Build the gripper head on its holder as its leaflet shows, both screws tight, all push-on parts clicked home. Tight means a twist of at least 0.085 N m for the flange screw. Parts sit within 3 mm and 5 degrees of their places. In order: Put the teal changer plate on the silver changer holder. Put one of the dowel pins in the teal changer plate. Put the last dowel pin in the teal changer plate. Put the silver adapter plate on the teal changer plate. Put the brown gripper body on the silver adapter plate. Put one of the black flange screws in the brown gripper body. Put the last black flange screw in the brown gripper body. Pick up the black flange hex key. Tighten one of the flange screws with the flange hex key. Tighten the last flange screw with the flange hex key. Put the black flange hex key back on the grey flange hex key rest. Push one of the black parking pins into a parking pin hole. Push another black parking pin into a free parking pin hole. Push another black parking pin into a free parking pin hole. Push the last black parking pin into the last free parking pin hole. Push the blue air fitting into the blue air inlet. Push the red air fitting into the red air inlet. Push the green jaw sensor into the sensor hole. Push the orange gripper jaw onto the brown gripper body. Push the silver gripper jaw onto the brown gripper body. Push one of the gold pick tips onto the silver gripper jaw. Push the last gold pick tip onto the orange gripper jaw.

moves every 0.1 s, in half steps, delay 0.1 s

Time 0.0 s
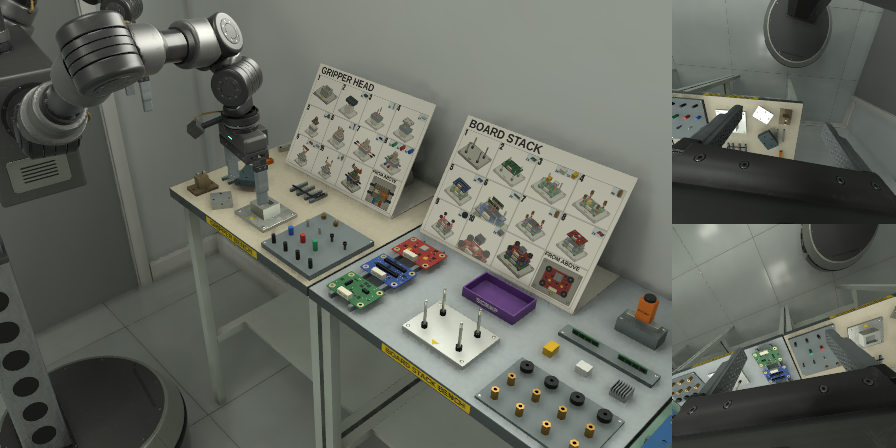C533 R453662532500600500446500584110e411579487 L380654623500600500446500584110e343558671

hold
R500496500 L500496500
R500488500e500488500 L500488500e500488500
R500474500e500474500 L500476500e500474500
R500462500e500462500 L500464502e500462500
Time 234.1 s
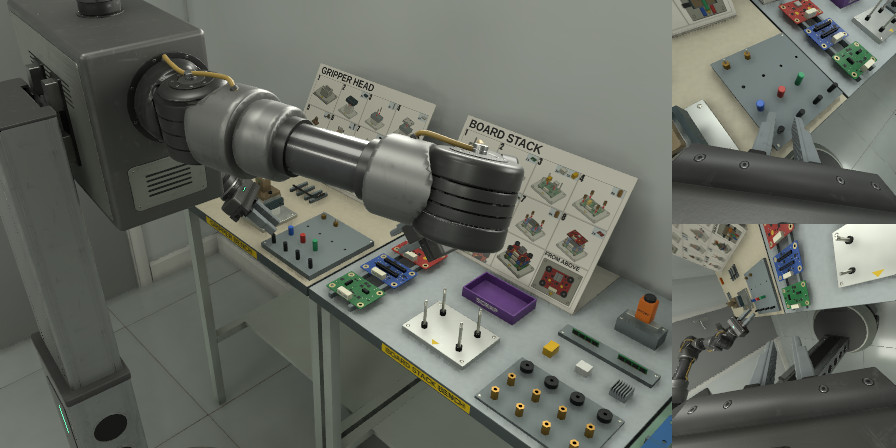C533 R522669496459571557541571443023e529591402 L460715578570571489485500401024e376645638

L500530500
L498528499
L500520500
L500512500
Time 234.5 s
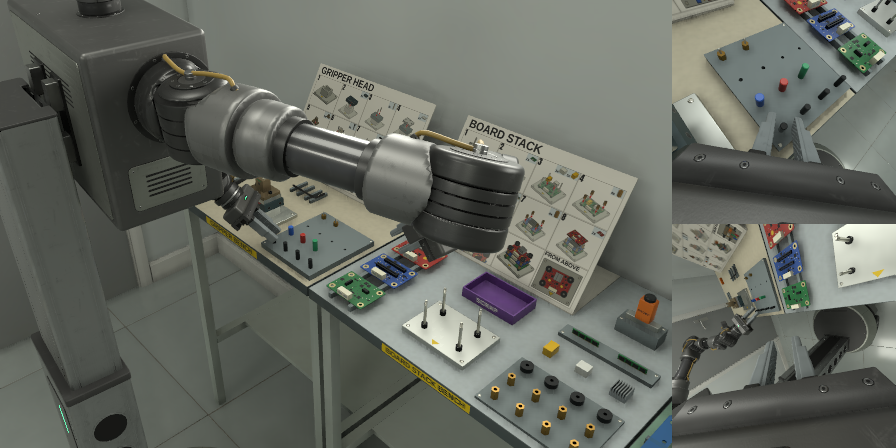C533 R522669496459571557541571443023e529591402 L460721578570571489485500401024e376648636

hold
hold
L498500499500500500476
hold
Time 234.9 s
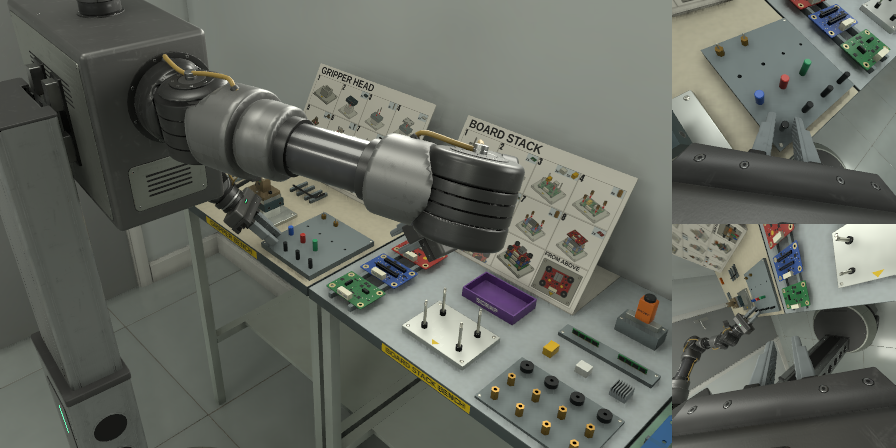C533 R523669496459571557541571443023e529591402 L460723578570571489485500401024e376648636

hold
hold
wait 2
L500492500
L500484500
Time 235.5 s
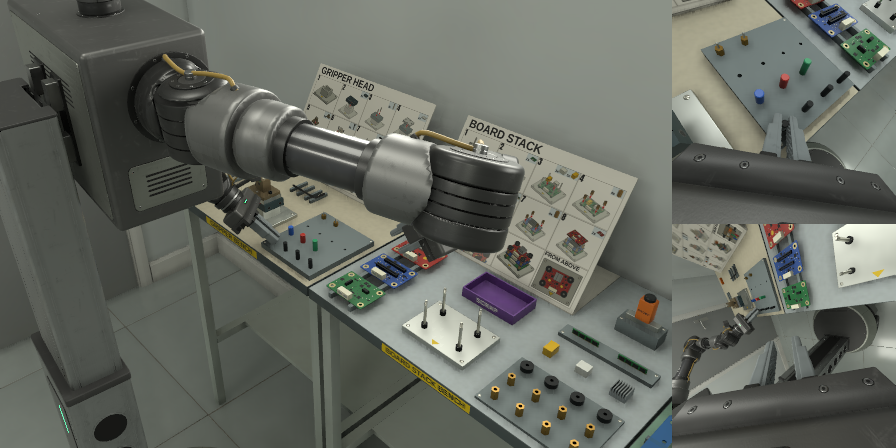C533 R523669496459571557541571443023e529591402 L460723578570571489485500401008e376649636

L500470500
L498458501498500501500
L482454499484490504500
L463458500471478509500
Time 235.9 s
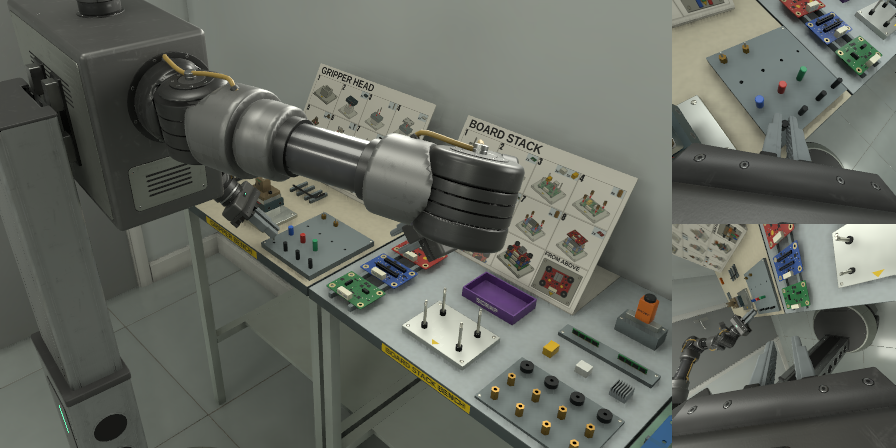C533 R523669496459571557541571443023e529591402 L460717578570571489485499401008e375646638

L439470502453466512500
L425480509440456517500
L425488524432450521500e437442527
L439492542433448526500
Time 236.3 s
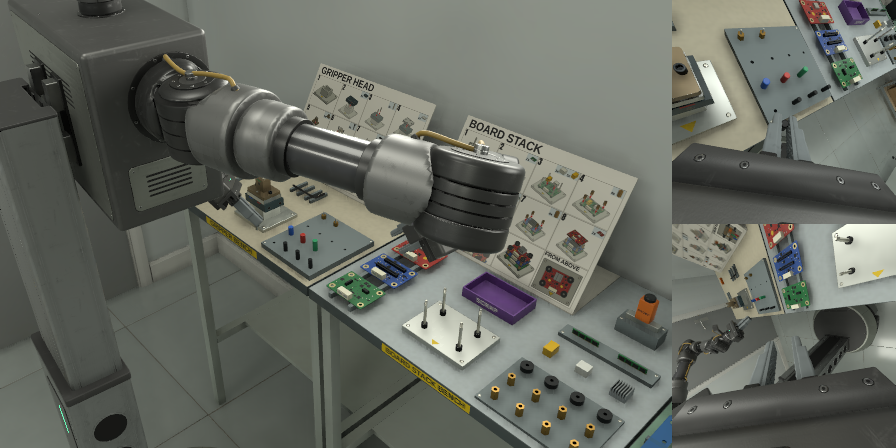C533 R523669496459571557541571443023e529591402 L449710579567572482509469405008e365639642

L452496564433448528500
L463500577434448530500
L467500584435448532500
L469500587439448534500
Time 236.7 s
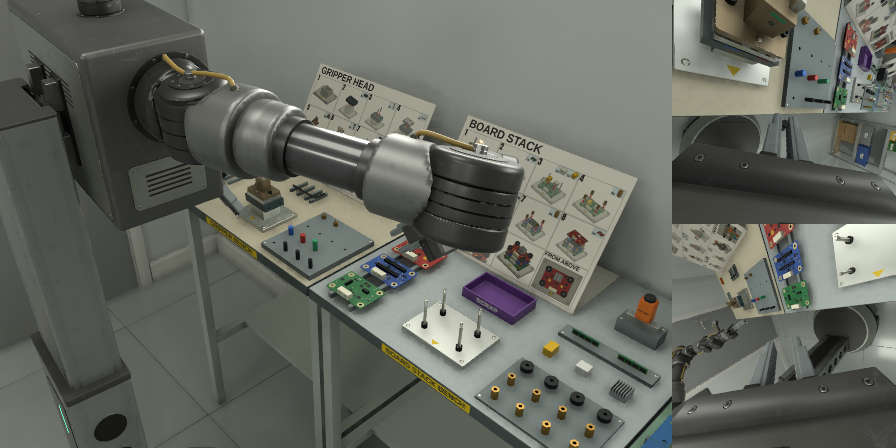C533 R523669496459571557541571443023e529591402 L438709591562573471548436440008e354625647

L471500587441448536500
L477502587440446538500
L490504584442446540500
L502504585443446545500
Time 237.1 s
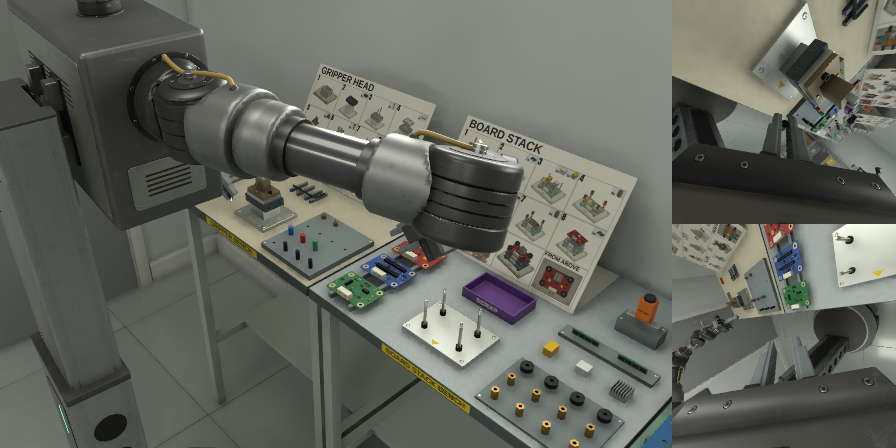C533 R522669496459571557541571443023e529591402 L432709608557573461577437494008e348616648

L517506583446448546500e540494513
L526508581448450546500
L525508569454458540500
L523508552464464534500
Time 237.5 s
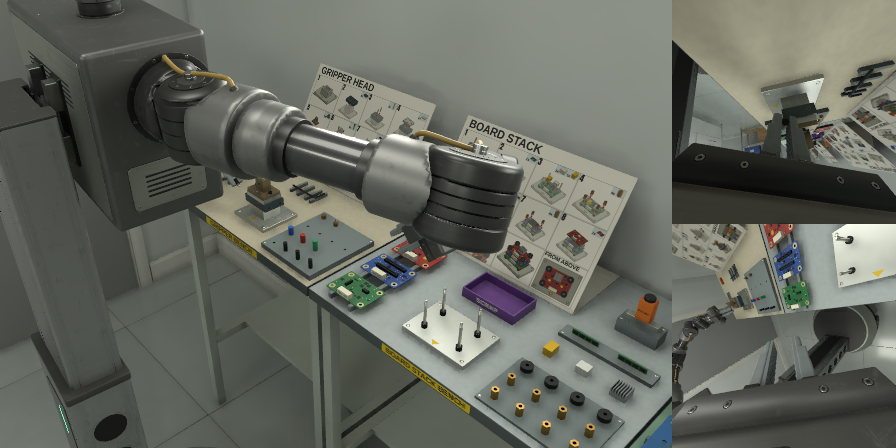C533 R522669496459571557541571443023e529591402 L434711626550572452585471545009e354615650

L523516531475474524500
L523524514481482516500
L522532494490490508500
L522530481497496503500
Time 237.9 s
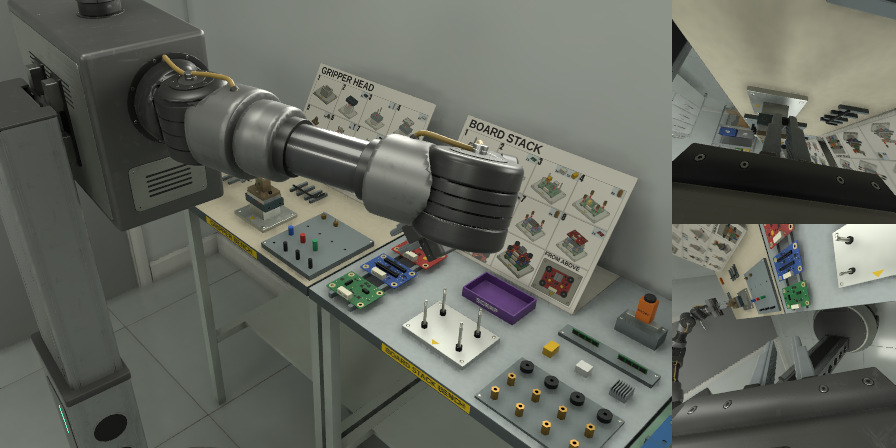C533 R522669496459571557541571443023e529591402 L439714634547571447577498564009e363619651

L518520480
L511506489
hold
L501500496
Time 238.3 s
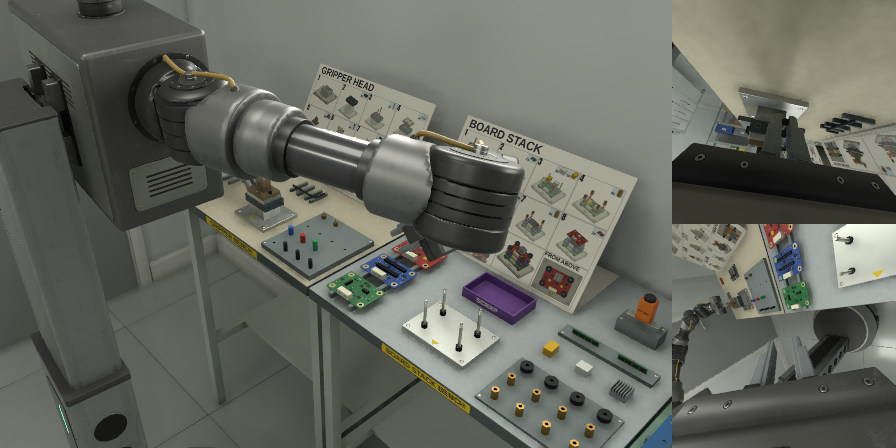C533 R523669496459571557541571443023e529591402 L442718631546571446575500566009e367623650

hold
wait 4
L500498500
L501498498
L503496497500502500500
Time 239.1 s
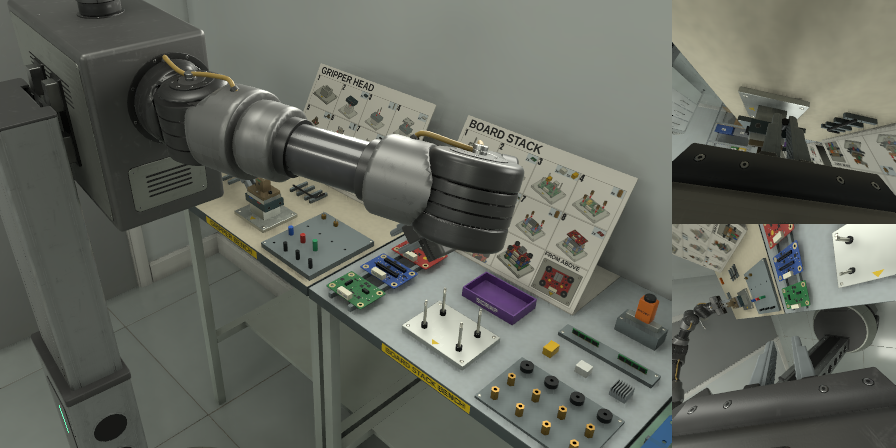C533 R522669496459571557541571443023e529591402 L443718630546571446576500566009e367623650

L504496493
L506496491
L506498491
L506500493
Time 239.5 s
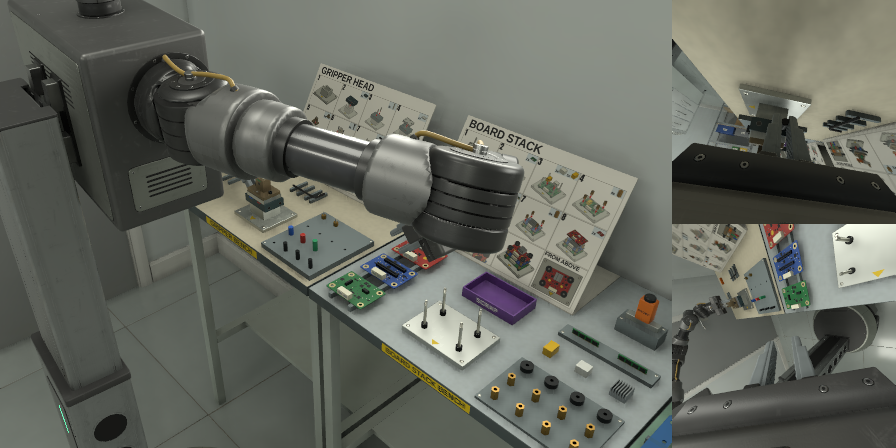C533 R523669496459571557541571443023e529591402 L443717629546571446576500565009e368623650

L508500492
L508498492
L509498490
L511498489
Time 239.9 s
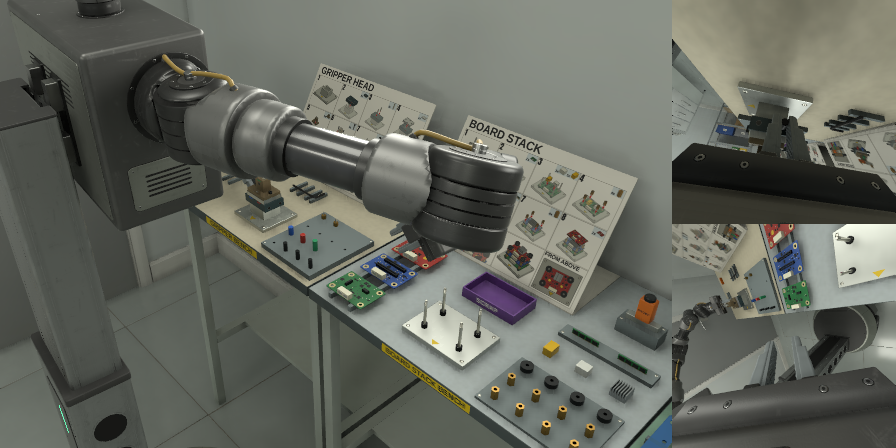C533 R522669496459571557541571443023e529591402 L444718628546571446576500565009e368623650

L512498485
L515498483
L515498483
L512498485
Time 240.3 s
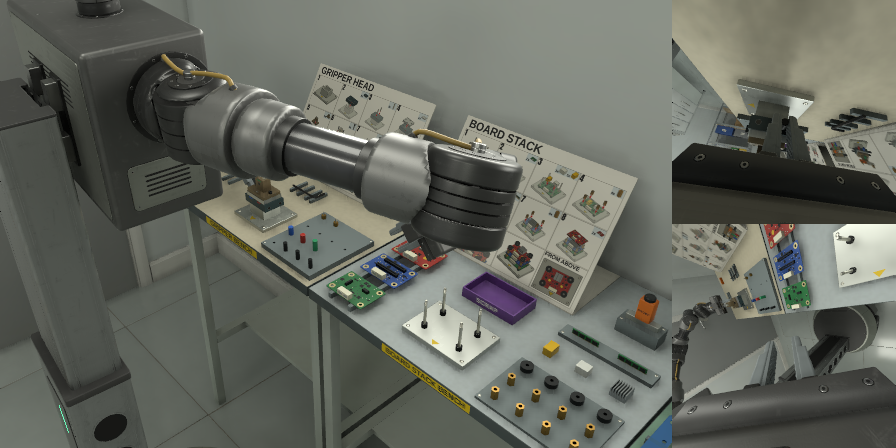C533 R522669496459571557541571443023e529591402 L445718627546571447576500565009e369623650

L515498483
L502498499500500500500
hold
hold
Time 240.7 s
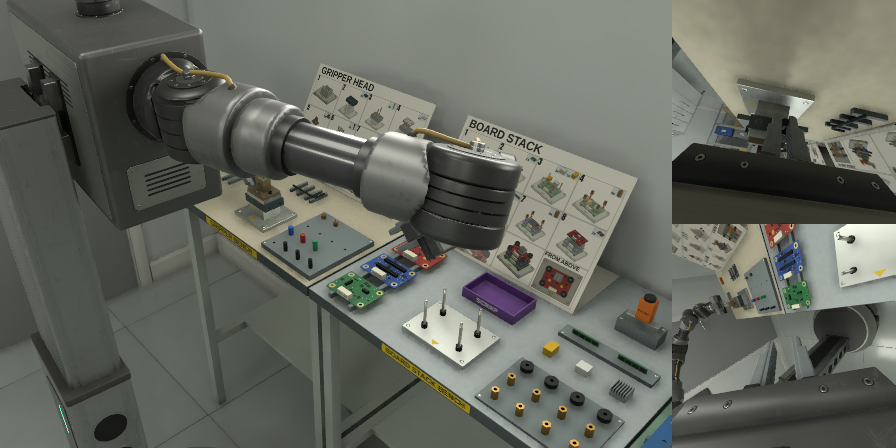C533 R522669496459571557541571443023e529591402 L445718627545572447576500565009e369623650

L503498497499500498500
hold
R499500502 L502498499
L500500500500500500500
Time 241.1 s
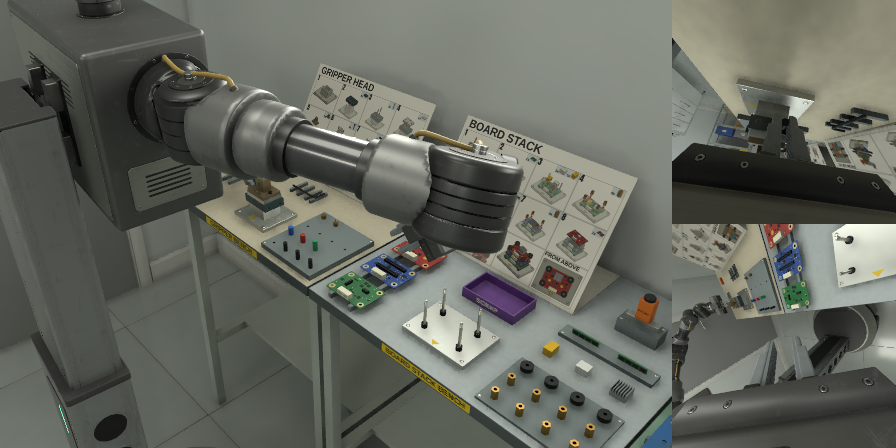C533 R522669496459571557541571443023e529591402 L445718627545571447576500565009e369623650

hold
hold
hold
hold
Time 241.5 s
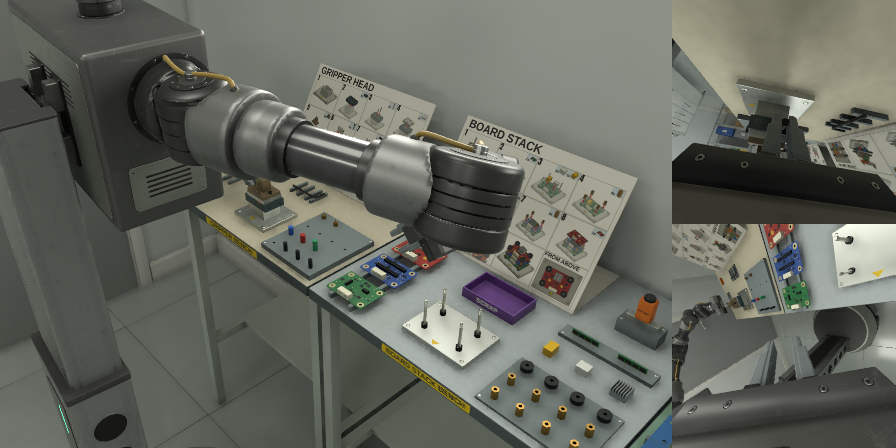C533 R523669496459571558541571443023e529591402 L445718627545572447576500565009e369623650

hold
hold
hold
L500500500500500500515
L500500500500500500512
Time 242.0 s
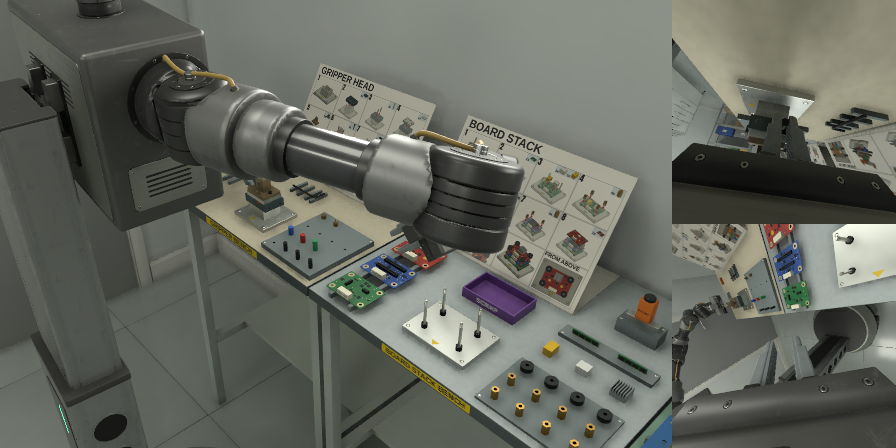C533 R522669496459571557541571443023e529591402 L445718627545571447576500565009e369623650

L501498498499500498500
hold
hold
hold
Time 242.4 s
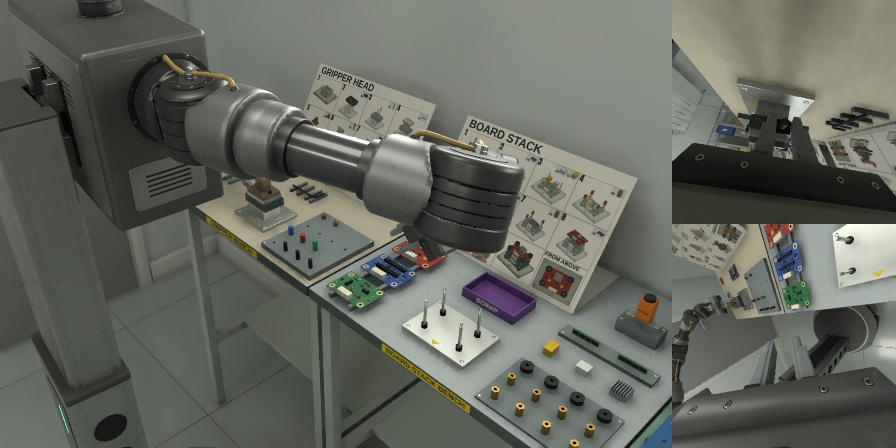C533 R522669496459571557541571443023e529591403 L445717627546571446576500565021e368623649

L500500500
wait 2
L494488509
L486476515
L476464512505506495500
L469458498514516487500
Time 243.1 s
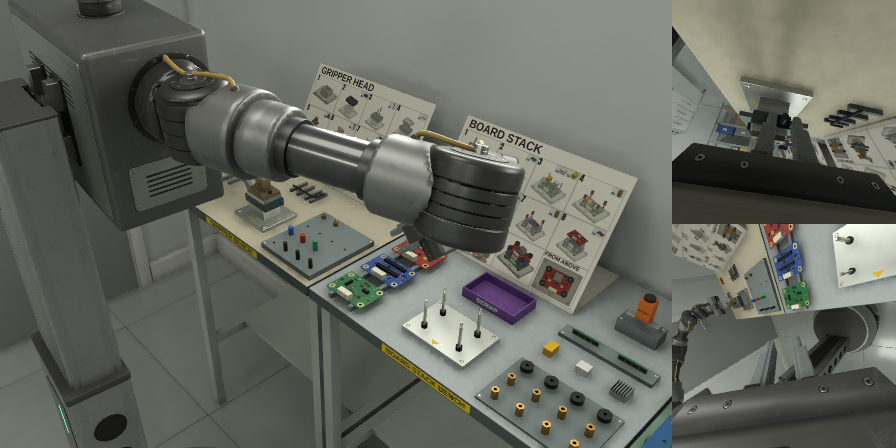C533 R523669496459571557541571443023e529591403 L443714628546571446576499565021e366622650

L465456470526532474500
L461458444535544464504
L461458430538548458500
L464460426540550459500
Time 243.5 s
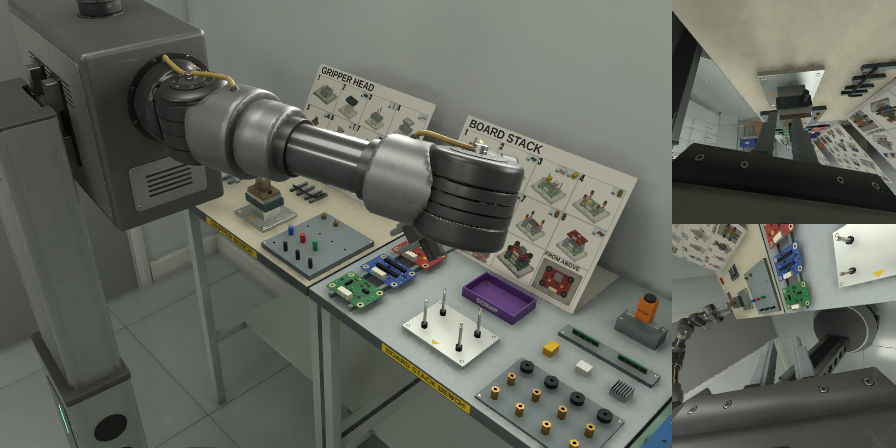C533 R522669496459571557541571443023e529591403 L436706621548572449587472542021e356615651

L473464424540550459497
L484470421540552457500
L499480419542552459500
L514488415544550460500
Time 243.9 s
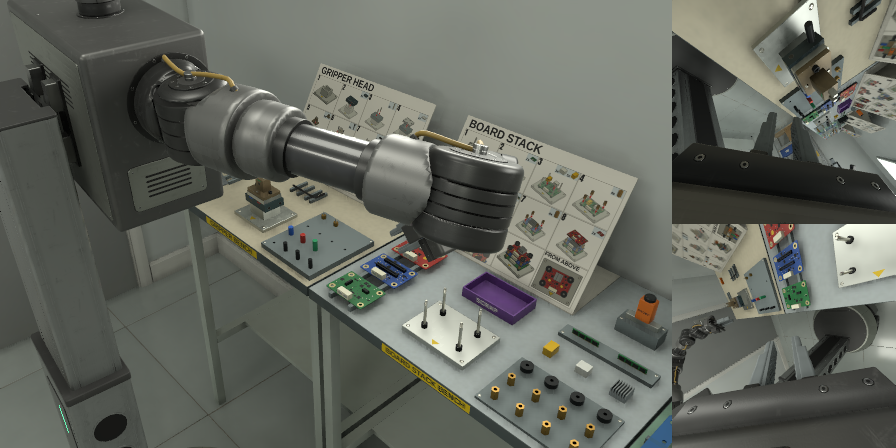C533 R522669496459571557541571443023e529591403 L431699607551572452582444503022e347611649

L528494412543550462500e534528503
L532498411543550462500e549536503
L536500410545552462504
L536500410547552463500
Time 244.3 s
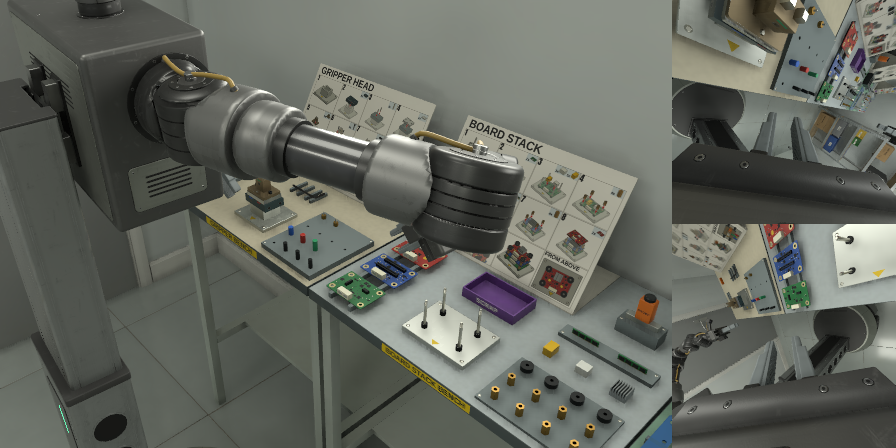C533 R522669496459571557541571443023e529591402 L437698587554572457553430451022e353616649

L537500415547550465500
L534502426544546466497
L536506443539542471500
L539510463534538474500
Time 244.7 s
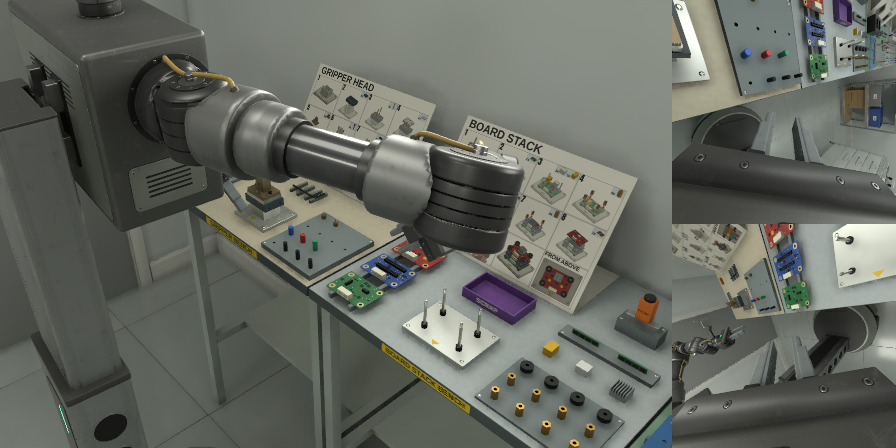C533 R522669496459571557541571443023e529591402 L444698572557572460518442420026e365628647

L551518478541542472500
L565526490548548469500e562526485
L574532503548548469500e566518486
L573534515545544471500
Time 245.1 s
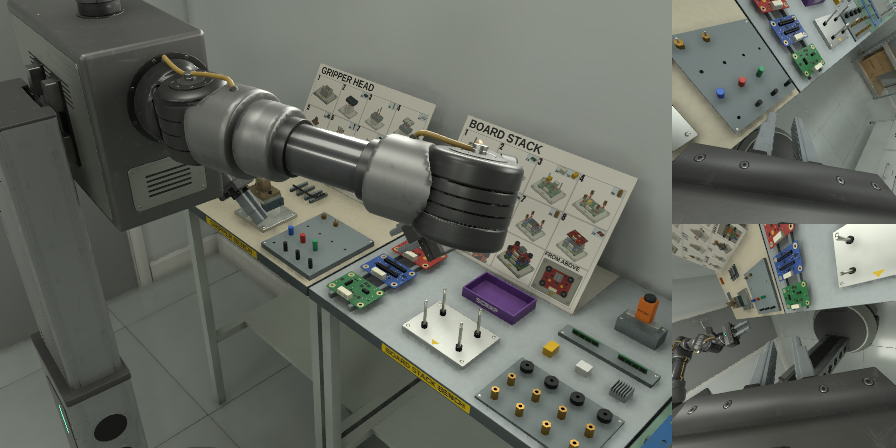C533 R522669496459571557541571443023e529591402 L456702566560571464476472407023e377636644

L558542515537536477504
L541544511525526484500
L519536507513514491500
L505526503505504497497
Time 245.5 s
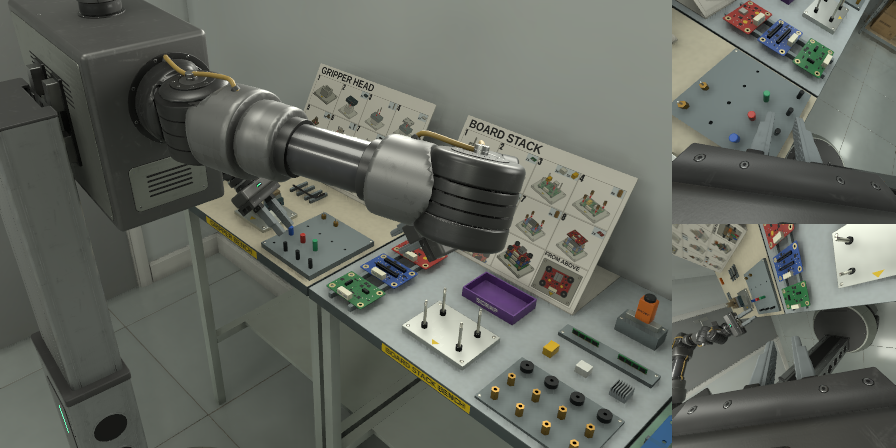C533 R523669496459571557541571443023e529591403 L467711569562571466452499412027e386639641

L498514499
L498506499
hold
L500500500
hold
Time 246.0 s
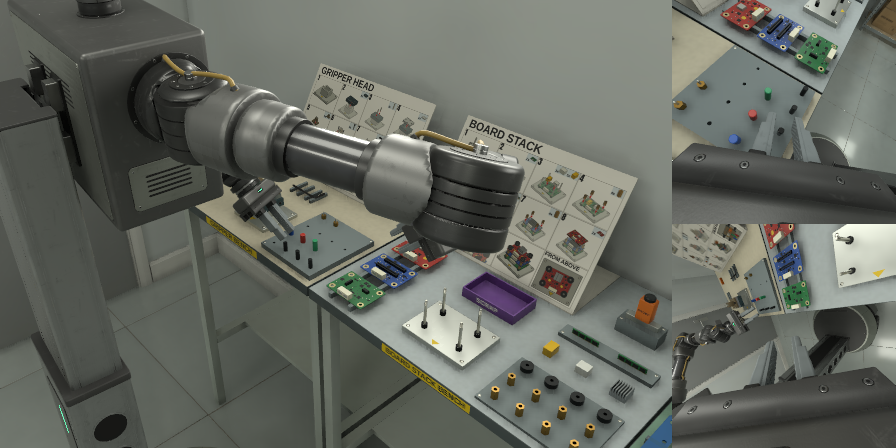C533 R523669496459571557541571443023e529591403 L468714569562571466452500412024e386641640

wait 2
L498508499
L498516499
L498524499500502500500
L498528499
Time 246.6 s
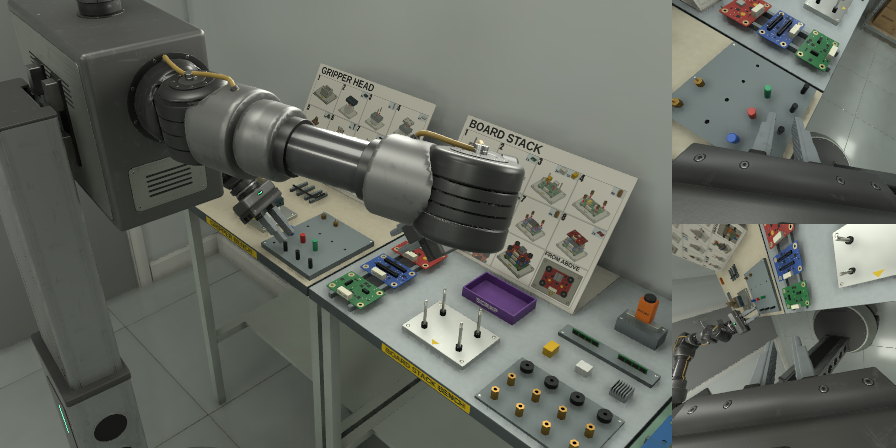C533 R522669496459571557541571443023e529591403 L467716569562571466452500412024e386642639

L498530501
L498528501
L500520500
L502510501
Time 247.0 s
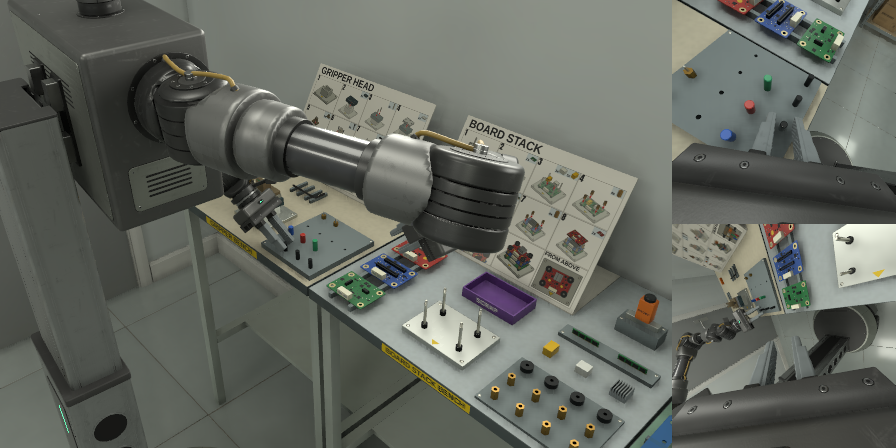C533 R522669496459571557541571443023e529591403 L467722569562571465451500413024e385645637

L500504500
hold
hold
L500500500500500500476
hold
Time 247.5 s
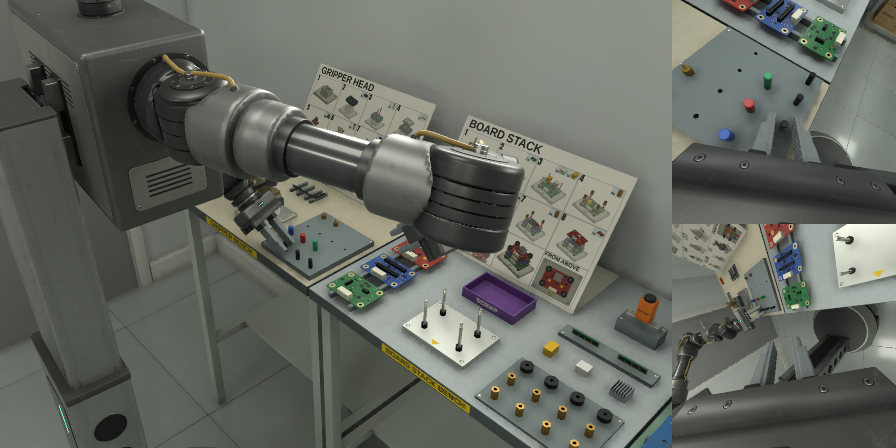C533 R522669496459571557541571443023e529591403 L467723569562571466451500413024e386646637

hold
hold
hold
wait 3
L500494500
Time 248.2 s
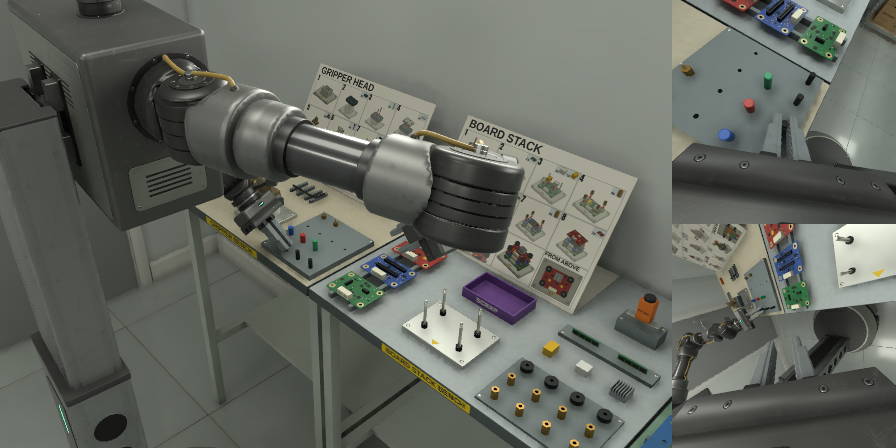C533 R522669496459571557541571443023e529591403 L467723569562571466451500413008e386646637

L500484500
L500470500
L498460501498498501500
L485454502490490506500
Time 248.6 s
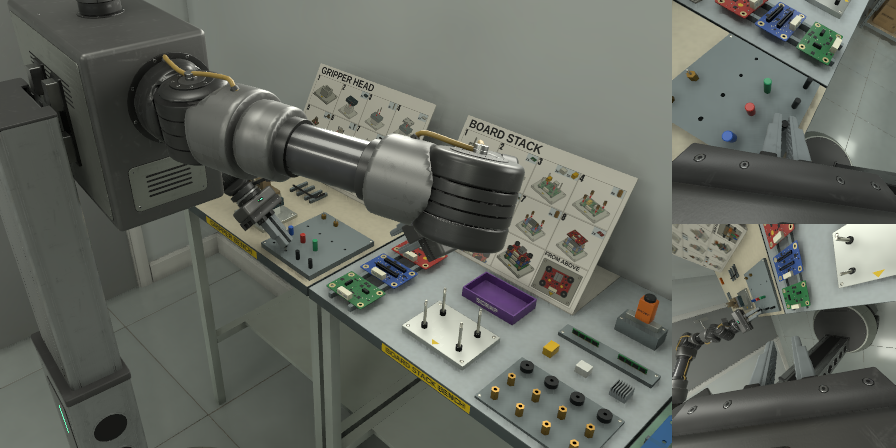C533 R522669496459571557541571443023e529591403 L467718569562570466452500413008e385644638

L467458501480480513500
L444470502465466522500e456478519
L424480507452452531500e437478518
L419488516446446533500e426476515
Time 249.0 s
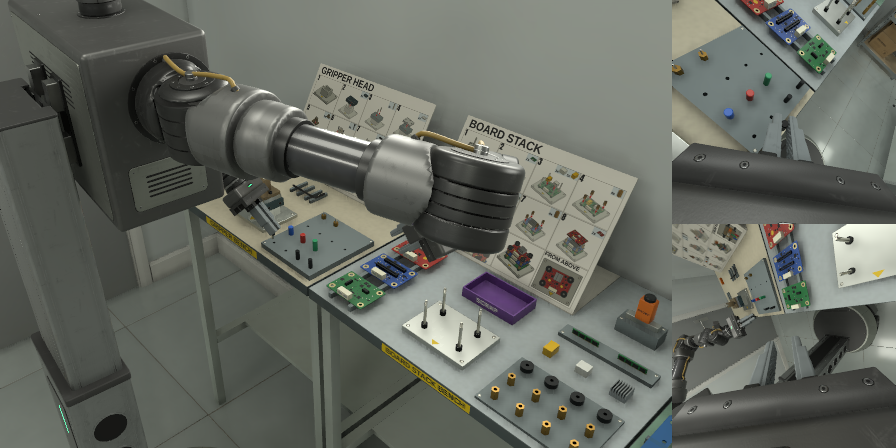C533 R523669496459571557541571443023e529591403 L459711570560571464470478407008e380640642

L424492527445444535500
L435496543447444537500
L443496557447444538500
L450498570446444539500
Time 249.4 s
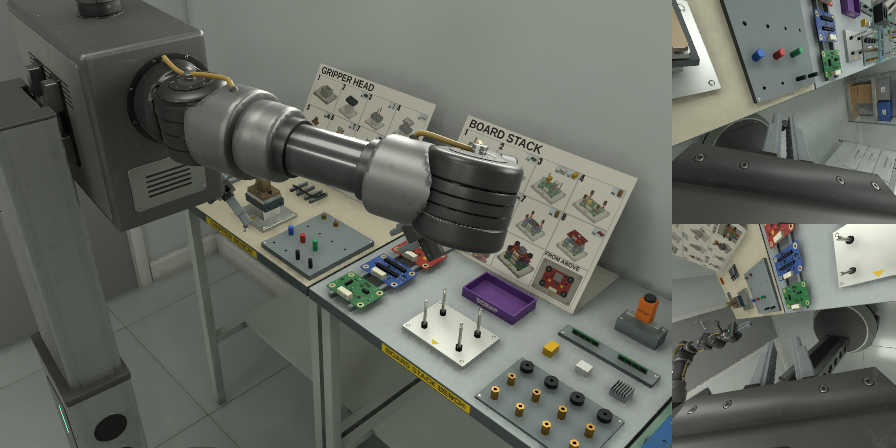C533 R522669496459571557541571443023e529591402 L444709576557571460517442420008e365634645

L453500576448446538500
L454500581450446540500
L456502581451444543500
L460502578451444543500
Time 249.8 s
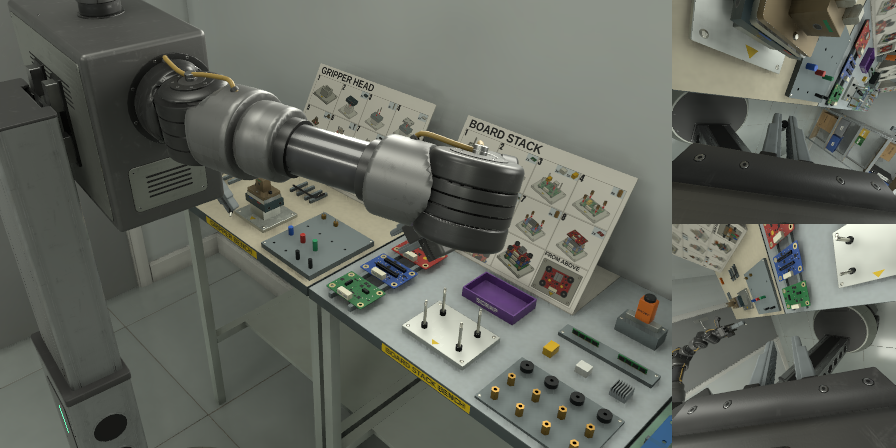C533 R522669496459571557541571443023e529591402 L434709592554571455560430461008e352623647

L464502580451444543500
L476502581453444545500
L490504582455446546500e506480508
L505506584455446546500
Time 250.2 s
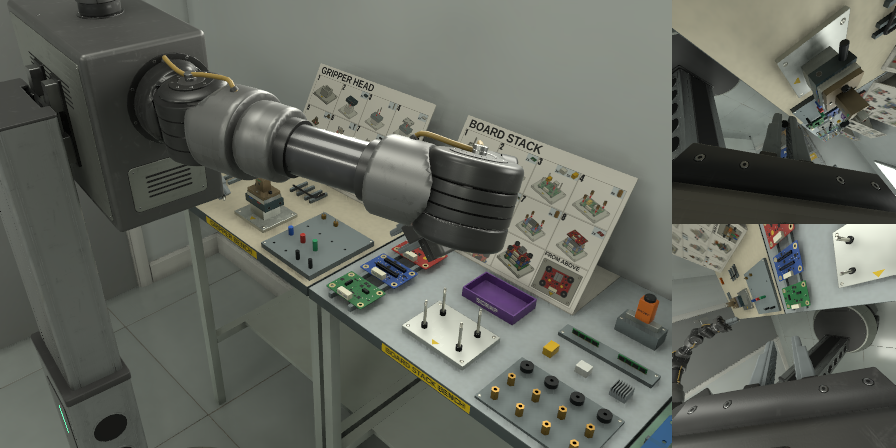C533 R522669496459571557541571443023e529591402 L427709609551571452585449513008e346617647

L515510583455444546500
L518510571460450541500
L516508556468460535500
L518516534477472525500
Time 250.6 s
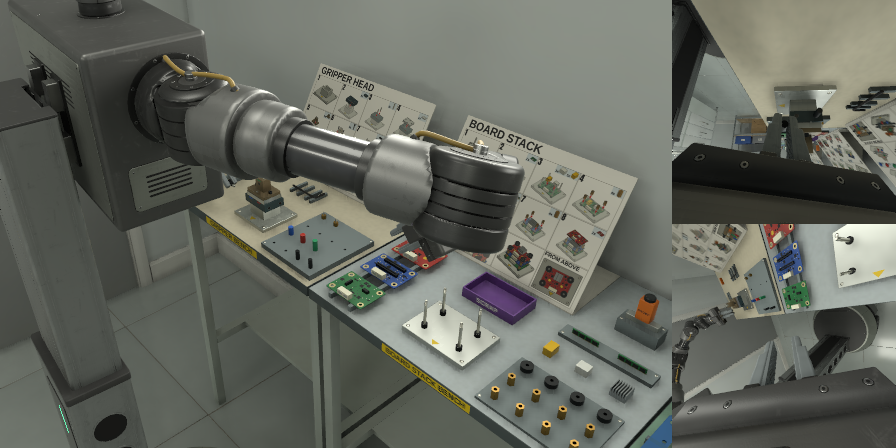C533 R523669496459571557541571443023e529591402 L430711625547571448582485555008e351617649

L520526518485480519500
L522532495
L521530483
L515518481
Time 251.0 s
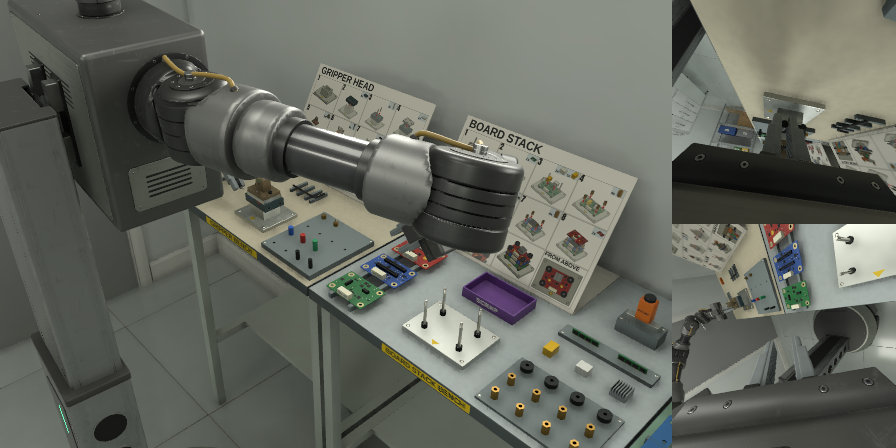C533 R522669496459571557541571443023e529591402 L434717627546571446576500565008e358621649

L512506487
hold
hold
L500500500
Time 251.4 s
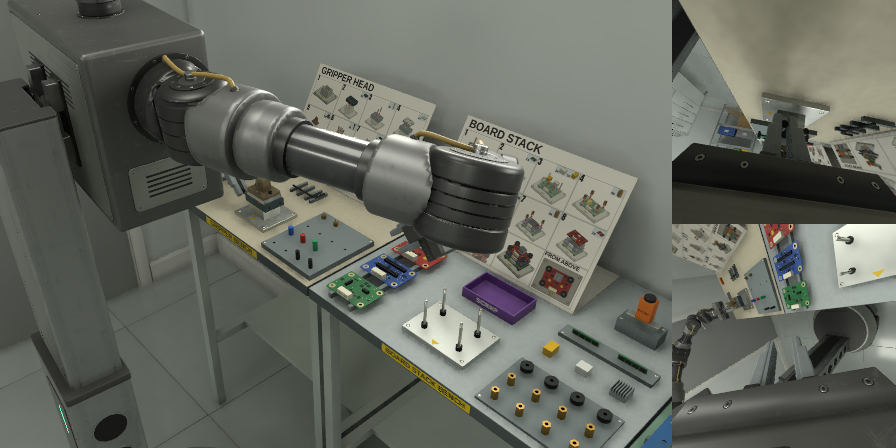C533 R522669496459571557541571443023e529591402 L436718625546571447576499565008e360623649

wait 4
L501500498
L501500496498498499500
L503500495
L504500493
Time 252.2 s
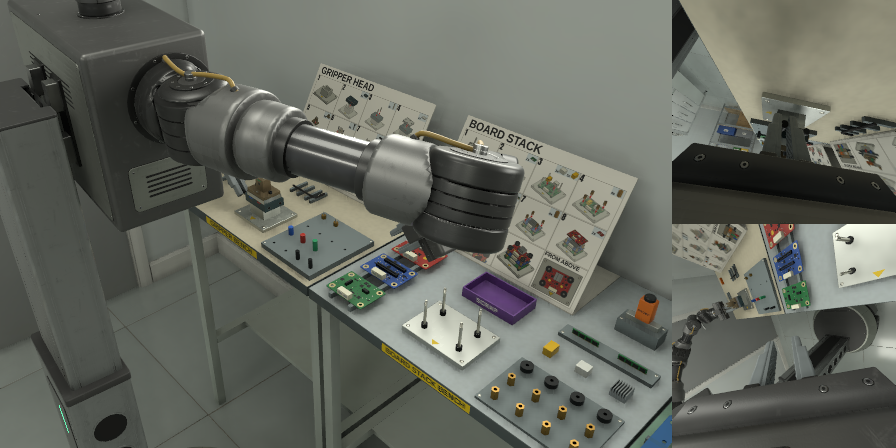C533 R522669496459571557541571443023e529591402 L436718624546571446576500565008e360624648

L506500491
L506500491
L506498491
L506500491
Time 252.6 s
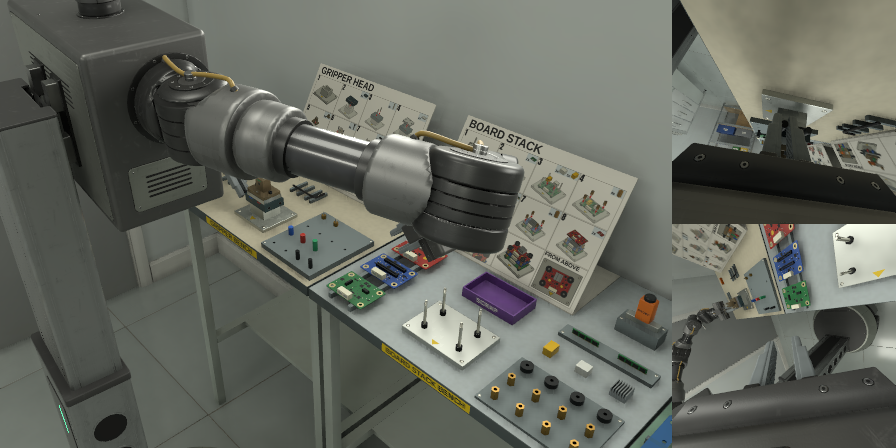C533 R522669496459571557541571443023e529591402 L437718623547570446576500566008e360624648

L509500490
L509500488
L510500486
L512500485
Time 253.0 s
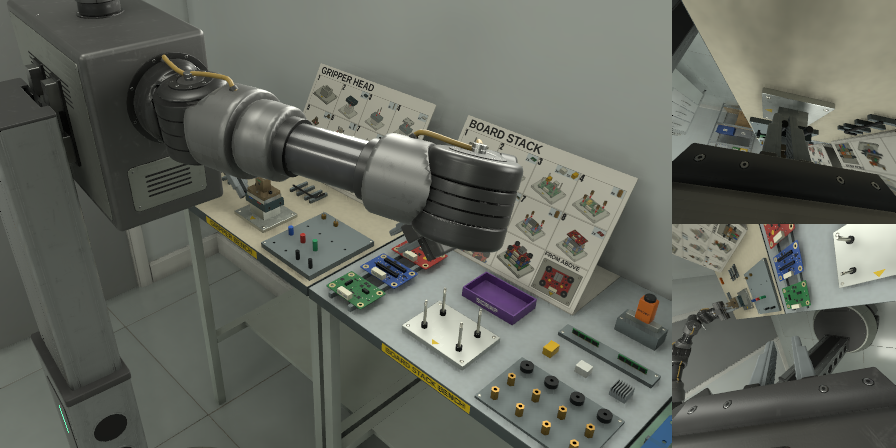C533 R522669496459571557541571443023e529591403 L438718622547571447575500566008e360624648

R503500497 L515500483
L515500483
L515500483
L502500499500500500500
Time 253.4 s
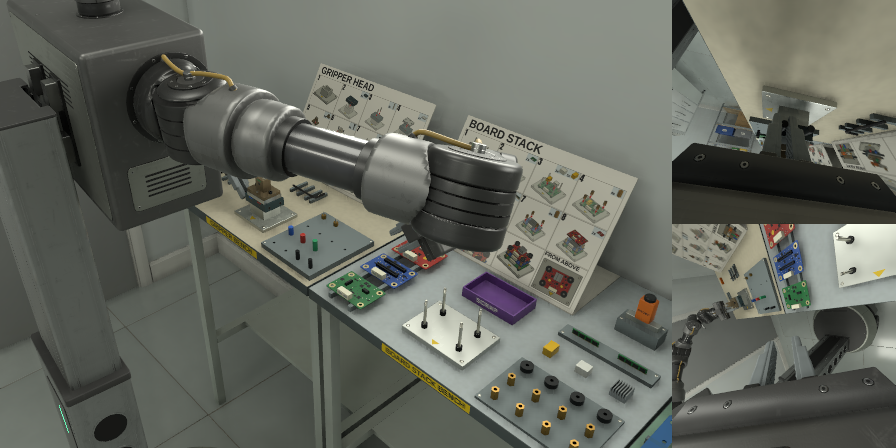C533 R522669496459571557541571443023e529591402 L439718621546571447575500566008e361625648

hold
hold
hold
hold
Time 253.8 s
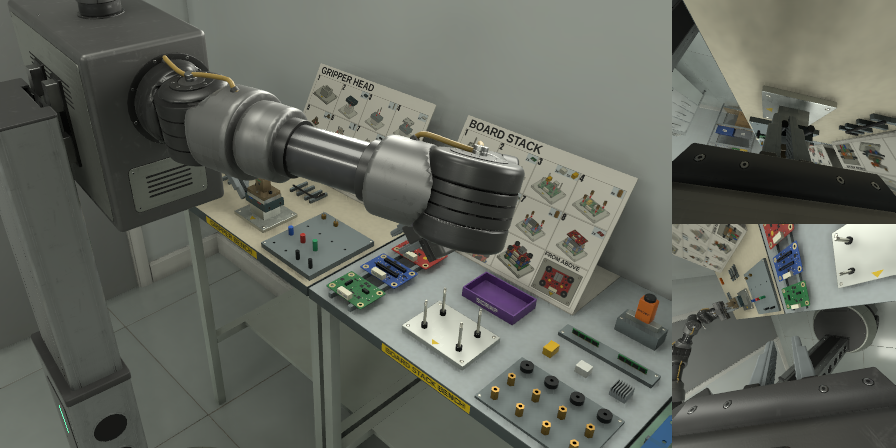C533 R523669495459571558541571443023e529591402 L439718621546571447575500566009e361625648

R499500502 L502500499
L500500500
hold
hold
